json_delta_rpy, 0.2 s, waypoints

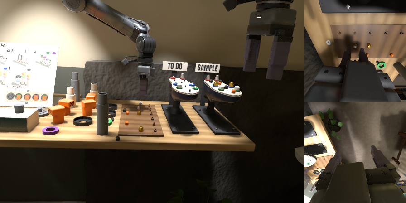R 525 -101 286, 0 0 -100, 0 -100 0, 94. L 299 425 92, 0 -1 -100, -19 -98 1, 27. Base. Camera 239 -600 345, 10 96 -27, 99 -8 6

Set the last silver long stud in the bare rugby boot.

{"right": {"position": {"x": 0.1, "y": 0.2, "z": 0.0}}, "left": {"position": {"x": -11.2, "y": -0.4, "z": -18.4}, "rotation": {"roll": 0.6, "pitch": 0.1, "yaw": 17.6}}}
